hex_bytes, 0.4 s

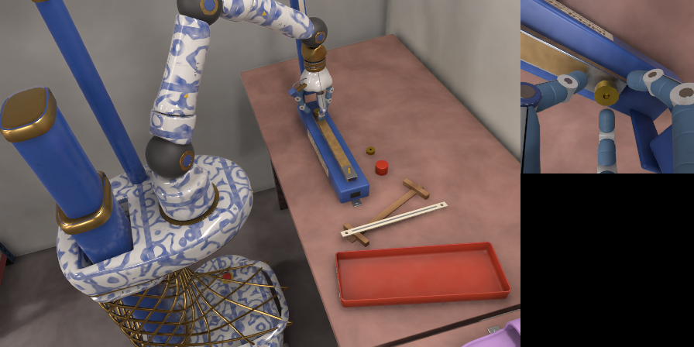R 55 797 1029, 0 100 0, -22 0 98, 44, tips 0 -30 147, 26 15 147, -26 15 147. Camera 1662, -10 71 70, 99 15 0

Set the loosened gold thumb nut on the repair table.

7FC806808800800800BDF8008348087D07E48018347EB801
